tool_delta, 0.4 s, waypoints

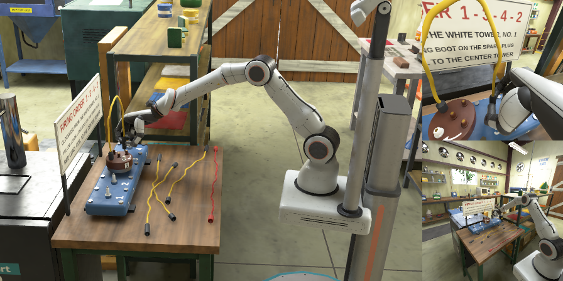R -355 879 1804, -37 84 -40, -79 -5 61, 4, tips 25 48 154, 26 82 156, 9 64 89, -14 60 80, -31 60 72. Base. Camera 1007, 1 43 90, 100 -2 0

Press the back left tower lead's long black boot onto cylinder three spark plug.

R494499509500500500496t501517492i504483490m500500500r500500500l501499500
